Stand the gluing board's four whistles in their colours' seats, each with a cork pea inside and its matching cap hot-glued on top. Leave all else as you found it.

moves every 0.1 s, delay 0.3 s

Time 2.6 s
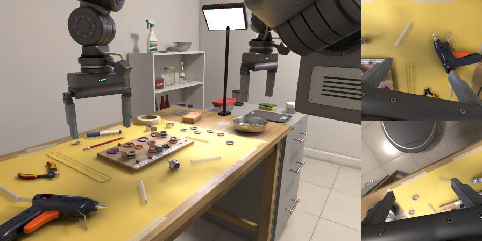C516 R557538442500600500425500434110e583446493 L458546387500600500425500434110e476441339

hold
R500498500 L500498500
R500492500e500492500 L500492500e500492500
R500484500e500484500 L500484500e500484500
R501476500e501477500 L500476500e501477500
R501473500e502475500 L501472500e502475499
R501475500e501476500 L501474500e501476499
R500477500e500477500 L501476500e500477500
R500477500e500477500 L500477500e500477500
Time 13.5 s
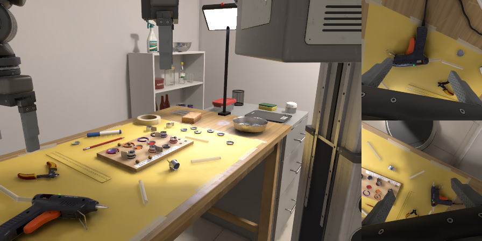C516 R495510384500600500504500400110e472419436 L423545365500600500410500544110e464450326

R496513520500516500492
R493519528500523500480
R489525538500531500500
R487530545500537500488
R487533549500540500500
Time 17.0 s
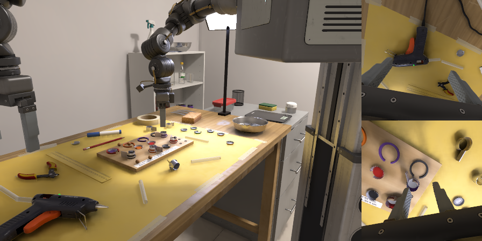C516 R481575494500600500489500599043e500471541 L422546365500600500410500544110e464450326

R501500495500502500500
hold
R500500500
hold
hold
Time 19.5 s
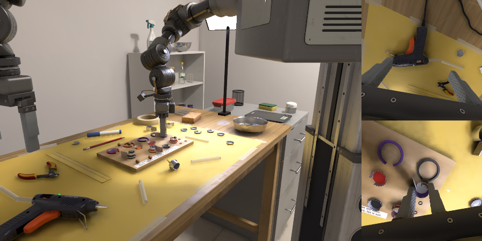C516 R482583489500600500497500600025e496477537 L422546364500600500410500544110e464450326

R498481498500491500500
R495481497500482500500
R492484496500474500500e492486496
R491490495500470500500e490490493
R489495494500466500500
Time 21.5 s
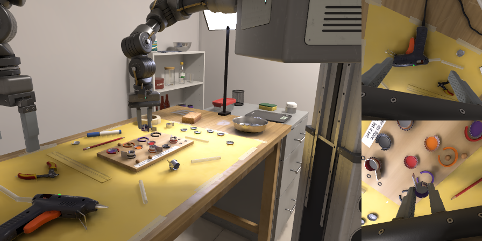C516 R465574480500600500409500460025e482468526 L422546364500600500410500544110e464450326

R501500500
hold
hold
R501505500500500499500
R501510500
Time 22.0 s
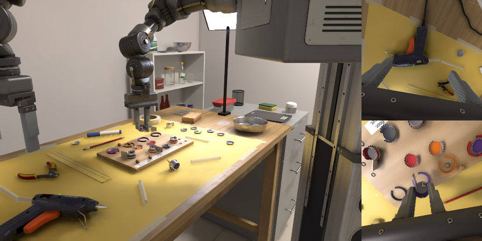C516 R463574479499600500417499444025e481467525 L422546364500600500410500544110e464450326

R501518500e496509494
R500521500
R501519500
R500512500
R500505500
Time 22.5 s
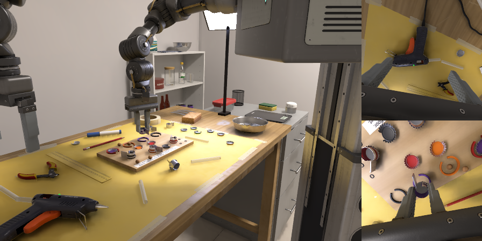C516 R464578479500600500417500444025e481469524 L422546364500600500410500544110e464450326

R500501500500500500510
hold
hold
hold
hold
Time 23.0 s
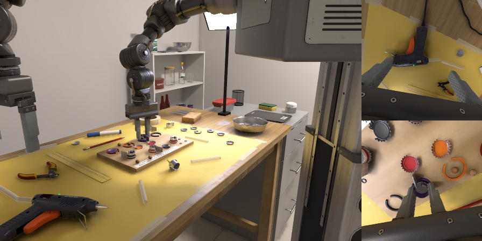C516 R464583479500600500417500444025e480473522 L422546364500600500410500544110e464450326

hold
R500494500
R500488498
R499479490500497500500
R498475479500493500504
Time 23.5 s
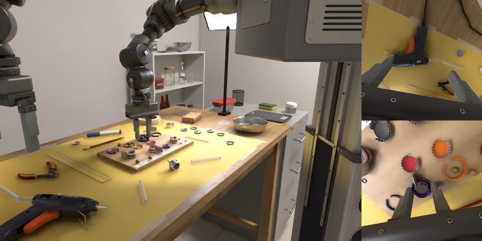C516 R464583479501600500417500444035e480473522 L422546364500600500410500544110e464450326

R496481462500488500500
R495492449500485500506
R495498441501483500500
R494499441500482500500e469501445
R496499447500483500500
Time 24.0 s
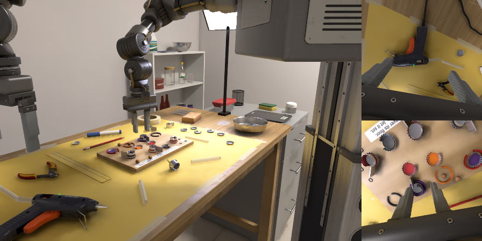C516 R463574471500600500423500437038e476468519 L423546365500600500410500544110e464450326

R496499456500486500500
R498499468500491500500
R499500480500494500503
R499500491
R499500497
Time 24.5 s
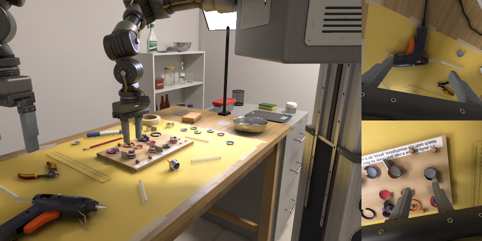C516 R461574444500600500443500418041e463469494 L422546364500600500410500544110e464450326

hold
hold
hold
hold
R500504500
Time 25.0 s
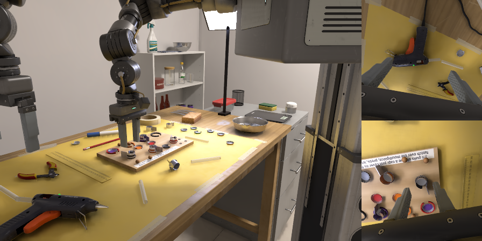C516 R461574439500600501448501415044e462469489 L422546364500600500410500544110e464450326

R500509501
R500517501
R500522502
R500520501
R500513500
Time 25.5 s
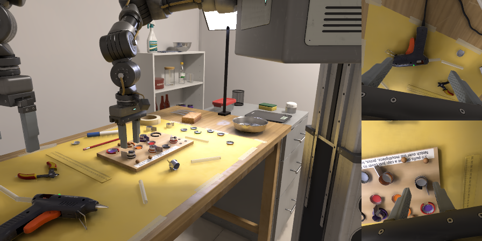C516 R461575439500600500448500415044e462470489 L422546364500600500410500544110e464450326

R500506500
hold
hold
R500500500499500500478
hold
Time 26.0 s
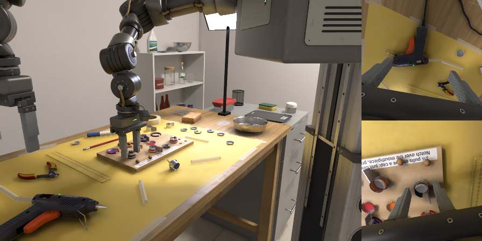C516 R461583440500600500448501415044e462476488 L422546364500600500410500544110e464450326

hold
hold
hold
hold
R500500500500500500496
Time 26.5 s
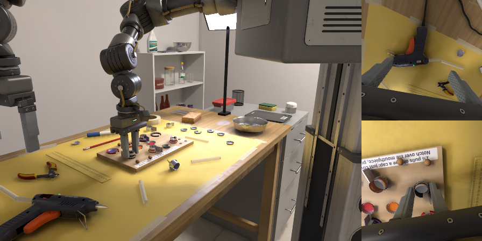C516 R461583440500600500448500415025e463476489 L422546364500600500410500544110e464450326

hold
hold
R500493500
R501487500500502500500
R501480504500509500500
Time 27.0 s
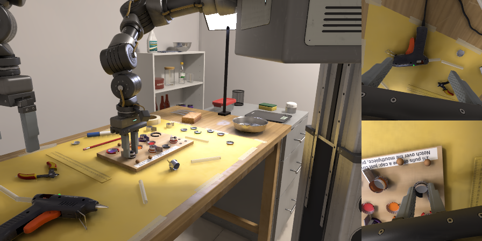C516 R461583440500600500448500415025e463476489 L422546364500600500410500544110e464450326

R503479510501518500500
R504483515500528500500
R505491518500534500500
R505496520500539500500
R506499521500541500500
